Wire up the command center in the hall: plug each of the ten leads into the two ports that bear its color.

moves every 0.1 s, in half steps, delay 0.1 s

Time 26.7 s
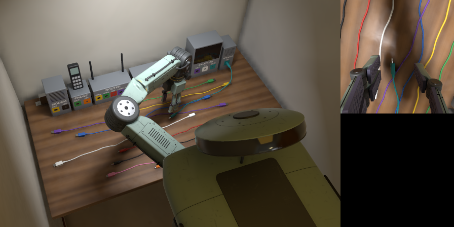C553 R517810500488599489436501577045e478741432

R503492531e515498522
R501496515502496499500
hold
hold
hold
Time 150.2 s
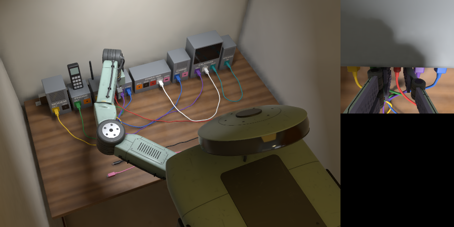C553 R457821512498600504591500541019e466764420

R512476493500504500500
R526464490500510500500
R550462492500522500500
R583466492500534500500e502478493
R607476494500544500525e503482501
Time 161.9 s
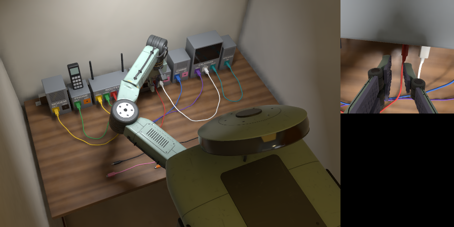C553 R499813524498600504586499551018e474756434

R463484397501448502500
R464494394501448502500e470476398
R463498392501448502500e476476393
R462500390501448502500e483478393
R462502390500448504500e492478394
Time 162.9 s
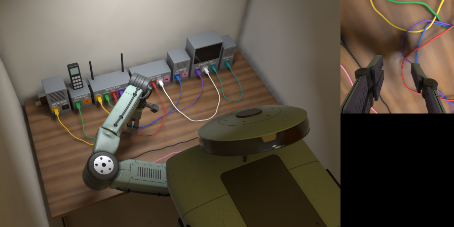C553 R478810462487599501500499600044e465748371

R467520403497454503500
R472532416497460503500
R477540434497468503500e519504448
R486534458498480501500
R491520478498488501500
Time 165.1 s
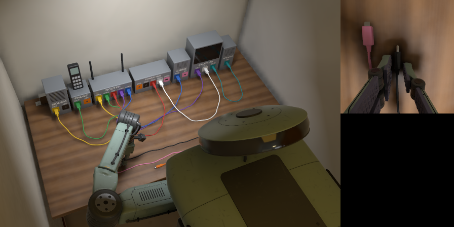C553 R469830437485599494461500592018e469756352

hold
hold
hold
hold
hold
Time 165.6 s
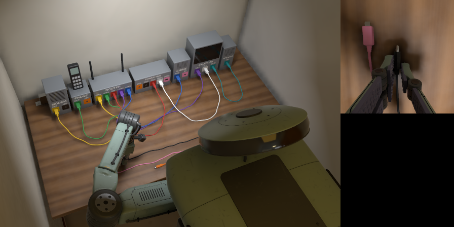C553 R470830437485599494461500592011e469756352

hold
hold
R499496503e502490499
R497486503500502500500
R493468505500506500500
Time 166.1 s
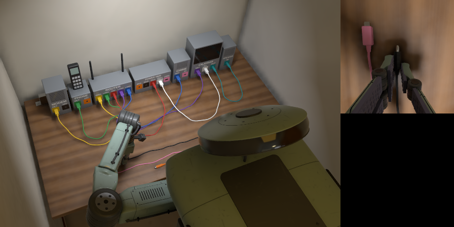C553 R469829437485599494461500592010e469755352

R485452512500512500500
R469448525500524500500
R453450539500536500500
R441458548500544500500e489496528
R435470553501550502500e487502533
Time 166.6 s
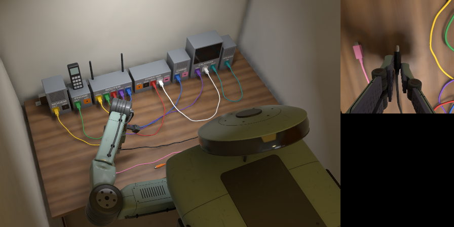C553 R459816446484599498487500599010e468752356

R431482554501552502500e486508535
R431492556501552502500
R431500556501552502500
R431502554501552502500
R433502554501552502500e486520542
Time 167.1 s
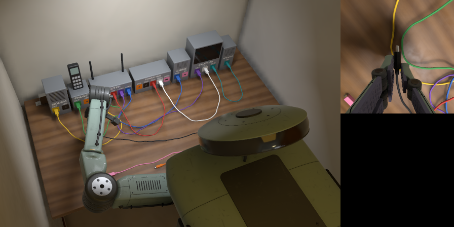C553 R442813459485599505532500595010e464755365

R433500554501552502500e488514547
R431500554501552502500e488518554
R431502554501552502500e490520557
R435504553501550502500e491520561
R439508549501546502500e495518560
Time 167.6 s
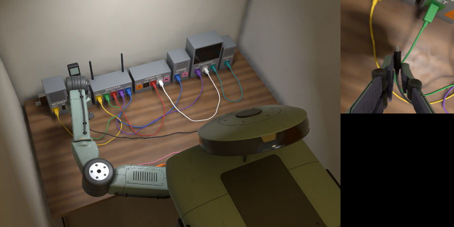C553 R423813474490599512573500568010e461761380

R448516543501540502500e497518555
R459522533501530504500
R469526525501522502500
R479524517501516502500
R487516511501510502500
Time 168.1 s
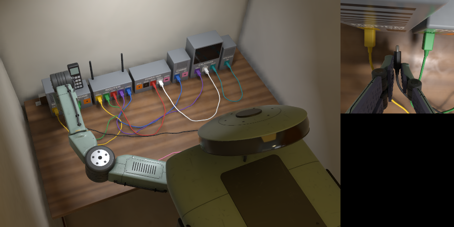C553 R411819484493599515591500542010e460767396

R492510507501506502500
hold
hold
hold
R496500506499500498500
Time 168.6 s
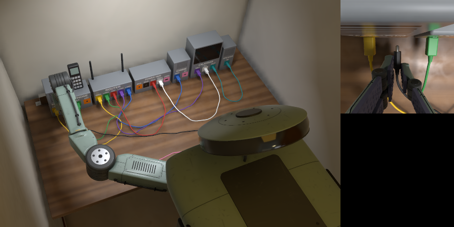C553 R410820485493599515592500540010e460767397

R494500513
R495502515
R494500513
R494500513
R494500513
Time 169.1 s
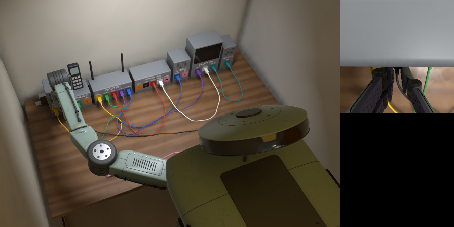C553 R409820488494599515592500539010e461768403

R493500515
R493500520
R493500520
R493500515
hold
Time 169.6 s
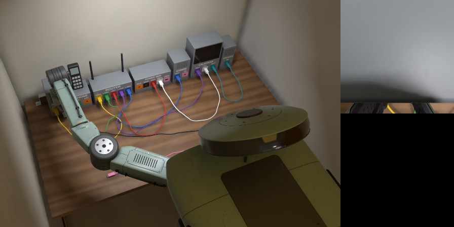C553 R408820490495599513592499540010e462768407

hold
R495500510
R498500505
R501500502
R500500500
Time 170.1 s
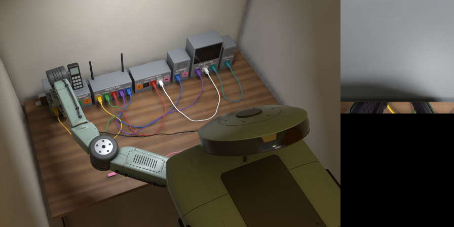C553 R408820490494599514592500540010e461768406

R500500500
hold
hold
R500500500502502499510
R500500500502502499508
R500500500500500500500
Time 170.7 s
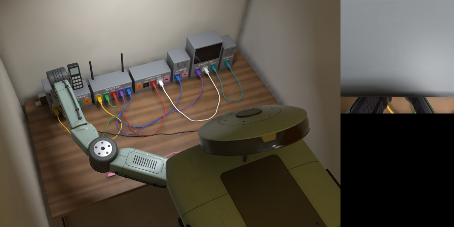C553 R408820490494599515592500539011e461768405

hold
R502496499
R503488497e500486494
R512476493500504500500
R527466492500508500500
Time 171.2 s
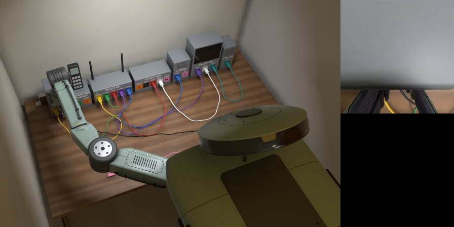C553 R409818489494599515592500539019e461766404

R554466495500514500500
R583472498497524499500
R610478501497534499525e497484465
R621484503497538499500e499484468
R627488503497540497500e500490477
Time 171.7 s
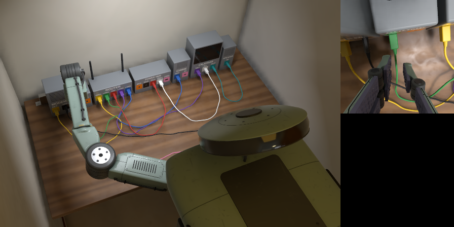C553 R429811489497599515598501518020e460762394

R629492502497540497500e501492485
R626496499496540500500
R630498498496540500500
R628500498497538497500e500498506
R630500500497540497500e501496515
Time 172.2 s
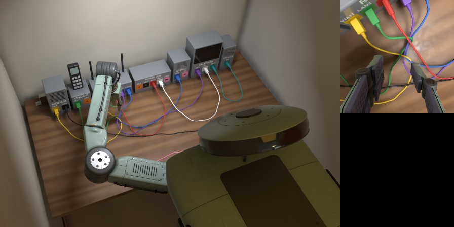C553 R461809489501599513599501485044e460761391

R628500498497540499500e502496527
R630500500496540500500e503498537
R629500500496538500500e504496545
R630500500497538499500e507494553
R628498498498540501500e512492560
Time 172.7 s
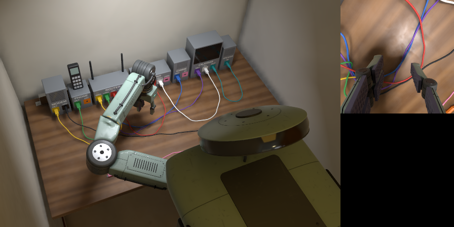C553 R500809488505600508585500447044e462759402

R630498498498540501500e516492571
R628500498498538501500e523492577
R626500499498538501500e530492585
R630500498498540501500e537490591
R628502498498538501500e546490594
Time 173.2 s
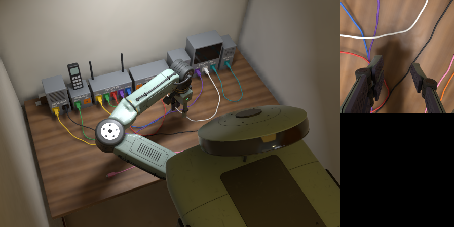C553 R535809487505600504559501419044e469756425

R623510498498536501500e553496593
R621522499498536501500e559502593
R608532497500532500500e559508582
R587538499500526500500e554512567
R564534499500520500500
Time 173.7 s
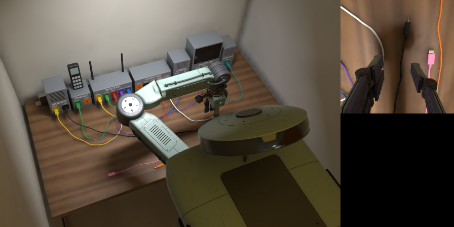C553 R565813487504600501532500405044e482755445

R540524500500512500500
R522512500500506500500
R509504501
hold
hold
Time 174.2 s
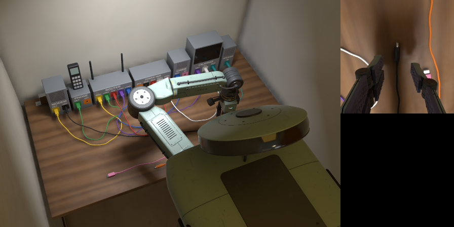C553 R576819487503600501522500402044e489757453

hold
R500512500500500500475
R500526500
R500536500
R501540502500502500500
R500536500e499516503
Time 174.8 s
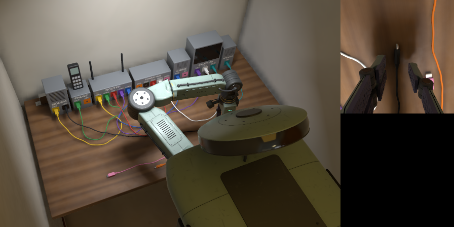C553 R576825487503600501522500402028e489762454

R500530500e498508501
R500518500
R500510500
R500506500
hold
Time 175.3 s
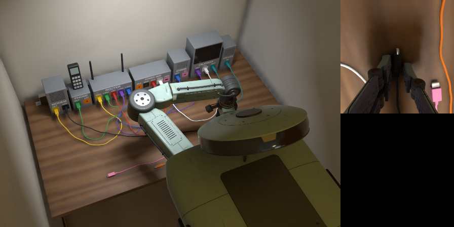C553 R576830487503600501521500402018e489763454

hold
R500502500499500498481
hold
hold
R501502497500500500500
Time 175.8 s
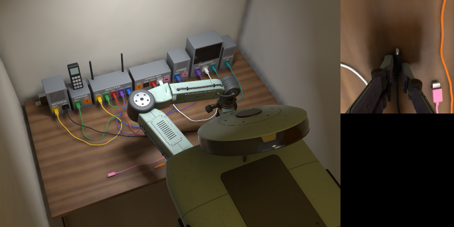C553 R576830487504600501521500402011e489763454

hold
hold
R500502500
hold
hold
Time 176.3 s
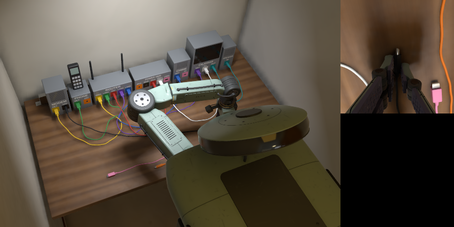C553 R576830487504600501521500402010e489763454

R500494500
R500482500
R500464500
R498448501
R493440503500496500500e498468490
R484440508500488500500e494466485
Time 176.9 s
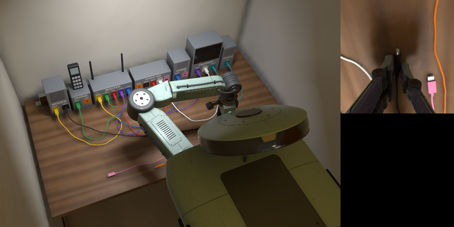C553 R576823487504600501521500402010e489760453

R461448517500476500500e482472475
R440460527498462501500e471478464
R421470534498452501500e464484456
R414480537500446500500e463488452
R409488541500442500500e468488455
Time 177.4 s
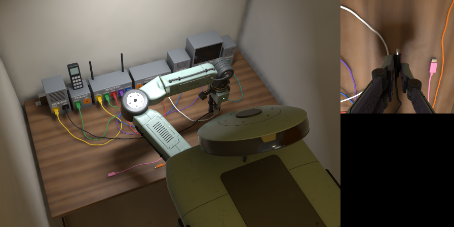C553 R560810493504600502552500414010e481753442

R412496540500444500500e475492462
R412500540501444502500e479494467
R412500538501444502500e482494470
R410500539500444500500e486494473
R410502539500444500500
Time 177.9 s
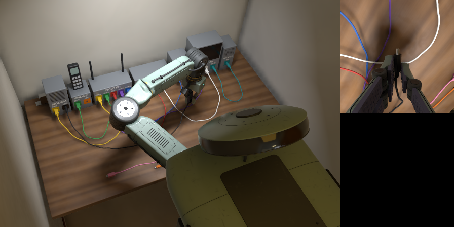C553 R536809504502600503589499454010e475751433

R412500540501444502500
R411500541501444502500
R412502540501446502500e498496494
R415504537501448502500e499494498
R429512532501454502500e501502502
